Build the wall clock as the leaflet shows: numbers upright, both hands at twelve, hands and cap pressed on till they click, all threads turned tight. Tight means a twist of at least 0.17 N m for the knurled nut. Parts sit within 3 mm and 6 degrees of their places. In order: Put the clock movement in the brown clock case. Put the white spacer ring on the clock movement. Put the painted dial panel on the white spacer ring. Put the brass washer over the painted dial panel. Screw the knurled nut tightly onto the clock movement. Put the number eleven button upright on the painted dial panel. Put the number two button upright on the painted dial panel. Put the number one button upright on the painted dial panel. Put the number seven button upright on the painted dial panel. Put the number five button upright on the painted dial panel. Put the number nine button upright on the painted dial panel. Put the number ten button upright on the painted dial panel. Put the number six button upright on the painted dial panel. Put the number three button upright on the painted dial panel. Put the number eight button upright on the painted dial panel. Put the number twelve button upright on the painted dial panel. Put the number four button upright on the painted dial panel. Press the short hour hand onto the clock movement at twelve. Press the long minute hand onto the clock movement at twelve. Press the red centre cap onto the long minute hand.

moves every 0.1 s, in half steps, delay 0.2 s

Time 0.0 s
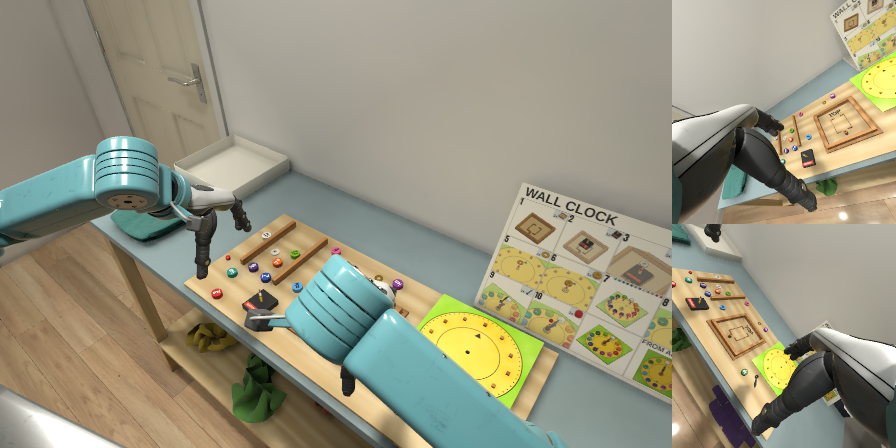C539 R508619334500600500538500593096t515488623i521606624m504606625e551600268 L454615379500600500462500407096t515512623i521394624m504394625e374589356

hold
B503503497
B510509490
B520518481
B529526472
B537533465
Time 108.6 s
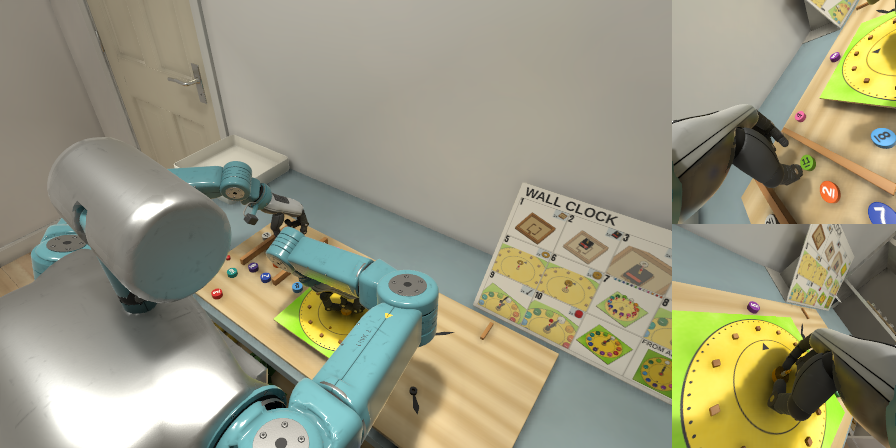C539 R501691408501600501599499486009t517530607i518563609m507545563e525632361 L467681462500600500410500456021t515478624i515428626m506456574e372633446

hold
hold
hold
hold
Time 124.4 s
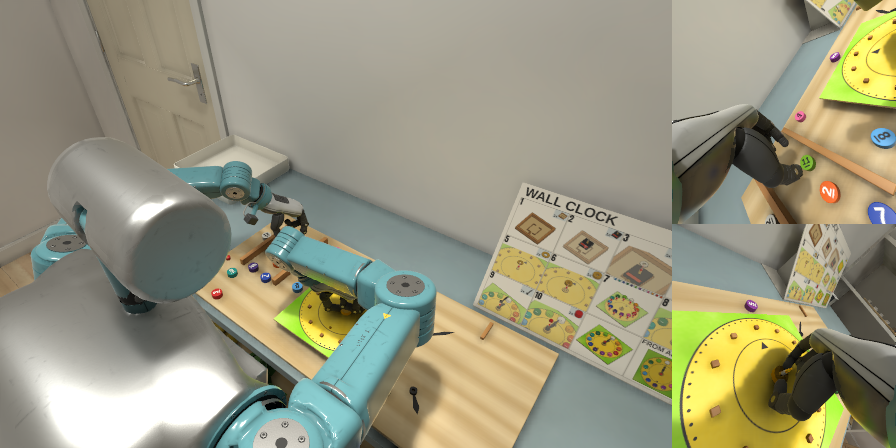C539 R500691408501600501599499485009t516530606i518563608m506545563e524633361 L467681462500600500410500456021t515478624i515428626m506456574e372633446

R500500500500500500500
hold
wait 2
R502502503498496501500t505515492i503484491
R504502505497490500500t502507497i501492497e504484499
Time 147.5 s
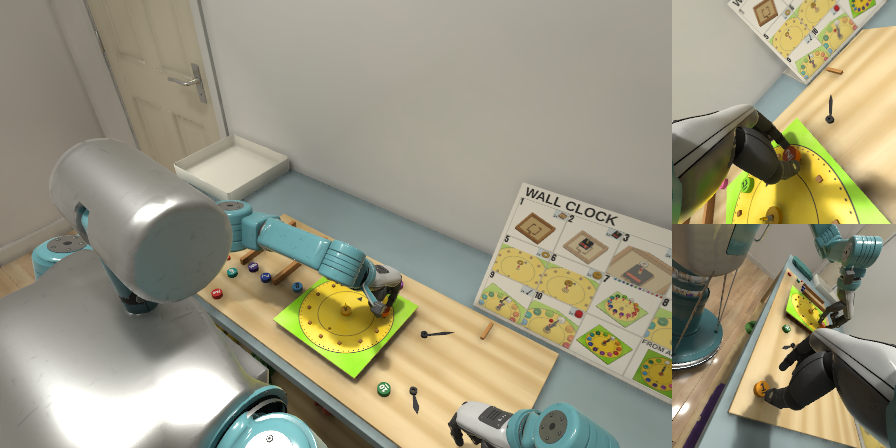C539 R550681328500600500442500581021t516521625i516571626m506544574e540625246 L521683404500600500431500428010t515471624i516436625m507456563e442642426

L500512500500506500500
L500512500
L501512502
L501512502
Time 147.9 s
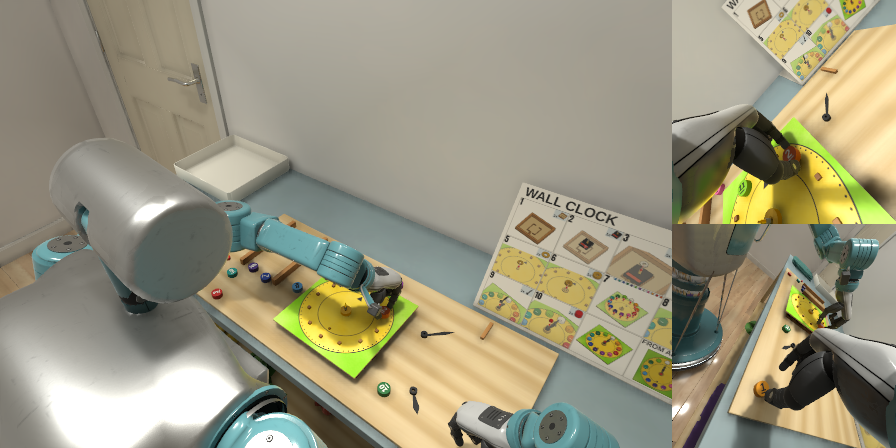C539 R550681328500600500442500581021t516521625i516571626m506544574e540625246 L521685404500600500427500431010t515471624i516436625m507456563e441643427

L500510500
hold
hold
R501512502501500502500
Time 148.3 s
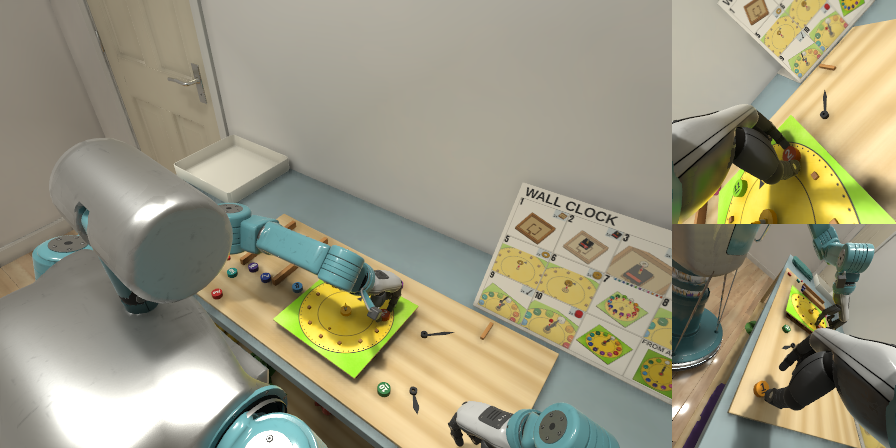C539 R550681328500600500442500582021t516521625i516571626m506544574e540625246 L521688405500600500427500431010t515471624i516436625m507456563e441644427

R505528504
R505542504
R504546502
R500540500
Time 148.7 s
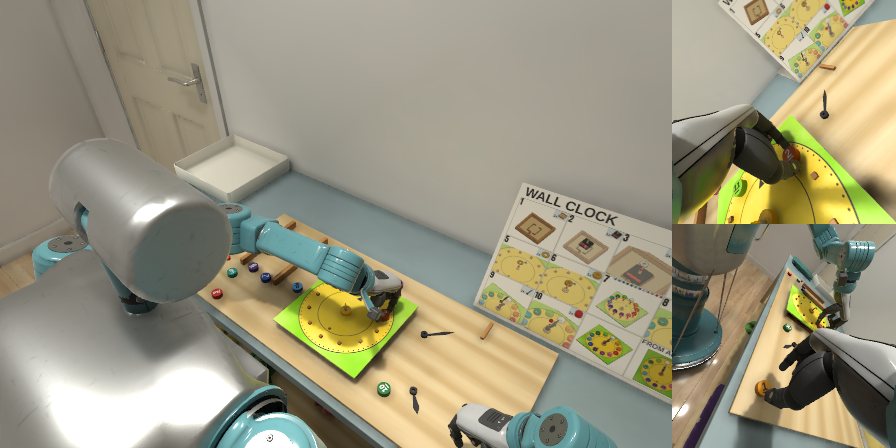C539 R550684329499600500442500582021t516521625i516571626m506544574e541625246 L521688405500600500427500431010t515471624i516436625m507456563e441644427

R500532500
R500520500
R500512500
hold
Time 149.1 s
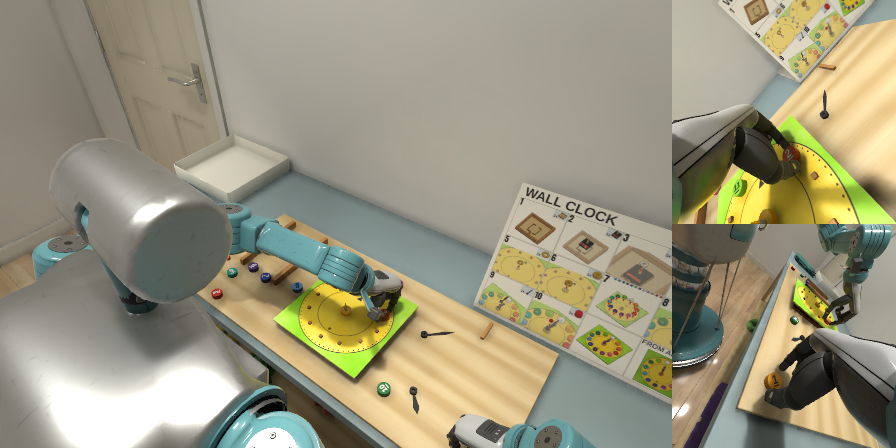C539 R550693329499600500442500582021t516521625i516571626m506544574e542625248 L521688405500600500427500431010t515471624i516436625m507456563e441644427

hold
hold
Rt500507500i500494500 Lt500495499i500505499
Lt499500500i500501500
Rt500507499i500493499 Lt500501500i500499500
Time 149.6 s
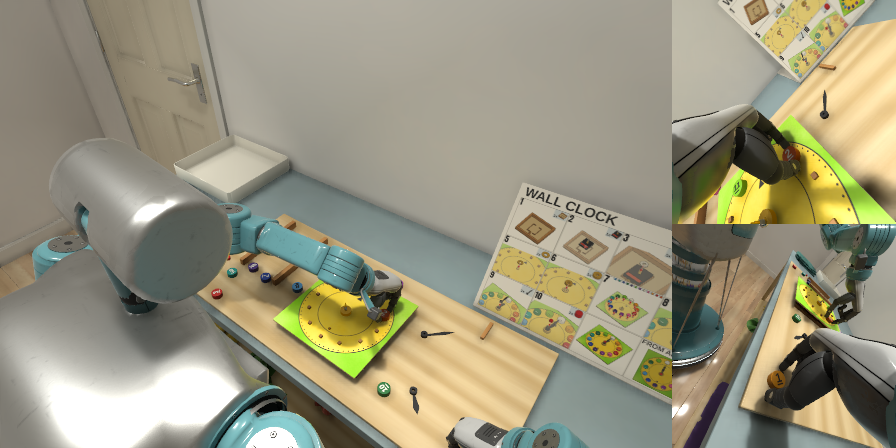C539 R550694329500600500442500581021t516521625i516571626m506544574e543624248 L521688405500600500427500431010t515471624i516436625m507456563e441644427

Lt500502500i500499500
Rt500506498i500494498m500500499 Lt500502500i500498500
Rt500511497i501490497m500500497
Rt501514496i502487496
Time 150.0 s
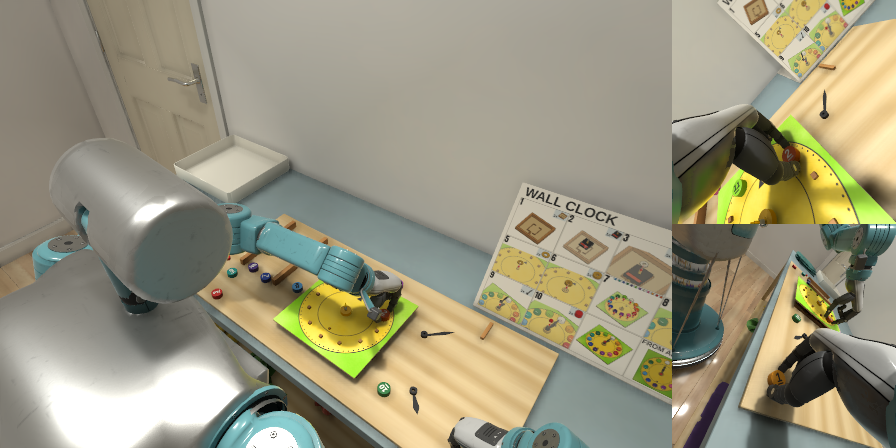C539 R550694329500600500442500581012t516527625i515565625m506544574e543624248 L521688405500600500427500431013t515473624i515434625m507456563e441644427

Rt501513497m500500497 Li500498500
Rm500500497
Rm500500497
Rm500500497 Li501499500
